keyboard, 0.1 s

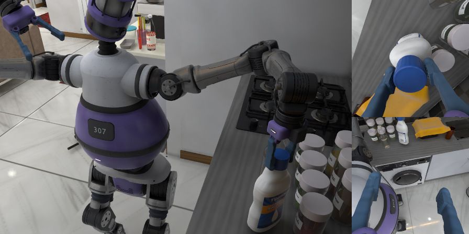R -381 307 846, 70 62 -36, -61 25 -75, 100. L 267 519 588, 0 100 0, 88 0 47, 48. Camera 787, 0 55 84, 100 0 0

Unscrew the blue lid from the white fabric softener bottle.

R> d9 f9 s5 q1 L> a7 w3 x10
